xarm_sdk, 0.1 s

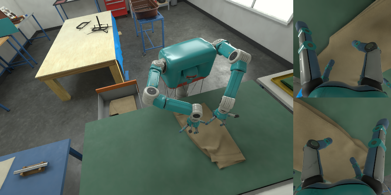R 492 -206 280, 0 0 -100, -100 1 0, 66, tips 0 -40 123, 92 0 112, 0 40 123, -96 0 109. L 511 -6 278, 0 0 -100, 100 -2 0, 66, tips 0 40 123, 92 0 112, 0 -39 123, -94 0 110. Base. Camera 854 -559 1190, -64 12 -76, 33 94 -12
right.set_servo_cartesian([492.3, -205.7, 280.1, -180.0, 0.2, -90.8])
right.set_gripper_position(447)
right.move_thumb(0.0, -40.0, 123.0)
right.move_index(92.1, 0.0, 112.1)
right.move_middle(0.0, 39.8, 122.6)
right.move_ring(-95.9, 0.0, 108.8)
left.set_servo_cartesian([510.7, -6.1, 278.2, 179.9, 0.0, 89.1])
left.set_gripper_position(442)
left.move_thumb(0.0, 39.7, 123.1)
left.move_index(92.0, 0.0, 112.2)
left.move_middle(0.0, -39.3, 123.1)
left.move_ring(-94.1, 0.0, 110.4)
base.move(0.0, 0.0, 0.0)

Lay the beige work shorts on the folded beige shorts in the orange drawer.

right.set_servo_cartesian([493.6, -205.9, 270.7, -180.0, 0.2, -90.8])
right.move_thumb(0.0, -40.6, 122.5)
right.move_index(96.0, 0.0, 108.2)
right.move_middle(0.0, 39.7, 122.7)
right.move_ring(-96.2, 0.0, 108.5)
left.set_servo_cartesian([512.0, -6.2, 267.7, 179.9, 0.0, 89.0])
left.set_gripper_position(446)
left.move_thumb(0.0, 40.0, 123.1)
left.move_index(95.9, 0.0, 108.3)
left.move_middle(0.0, -39.6, 123.1)
left.move_ring(-97.0, 0.0, 107.6)
